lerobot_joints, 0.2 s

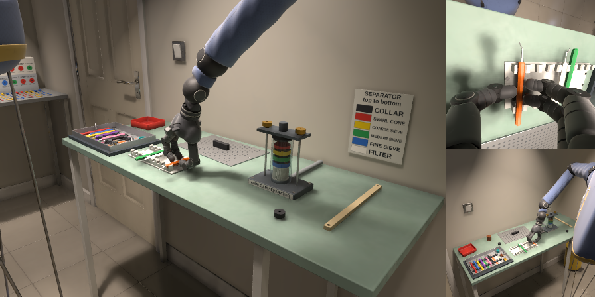R joints 76 72 -123 119 -28 -18 68, 525 -373 871, 21 29 -93, 56 75 36, 12, tips 0 -18 158, 15 17 160, -15 16 160. Torso joints 931. Base. Camera -481 -652 1267, 94 12 -32, 13 -99 0
{"j1.pos": 76.2, "j2.pos": 72.1, "j3.pos": -122.8, "j4.pos": 118.9, "j5.pos": -28.3, "j6.pos": -17.7, "j7.pos": 68.0, "grip.pos": 8, "thumb_x.pos": 0.0, "thumb_y.pos": -17.9, "thumb_z.pos": 158.5, "index_x.pos": 15.2, "index_y.pos": 16.8, "index_z.pos": 160.1, "middle_x.pos": -15.2, "middle_y.pos": 16.2, "middle_z.pos": 159.9, "t1.pos": 931.0, "forward.pos": 0.0, "left.pos": 0.0, "turn_left.pos": 0.0}

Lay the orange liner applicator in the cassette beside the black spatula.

{"j1.pos": 76.2, "j2.pos": 72.1, "j3.pos": -122.8, "j4.pos": 119.0, "j5.pos": -28.3, "j6.pos": -17.8, "j7.pos": 68.1, "grip.pos": 5, "thumb_x.pos": 0.0, "thumb_y.pos": -14.9, "thumb_z.pos": 158.5, "index_x.pos": 15.2, "index_y.pos": 13.8, "index_z.pos": 160.1, "middle_x.pos": -15.2, "middle_y.pos": 13.2, "middle_z.pos": 159.9, "t1.pos": 931.0, "forward.pos": 0.0, "left.pos": 0.0, "turn_left.pos": 0.0}
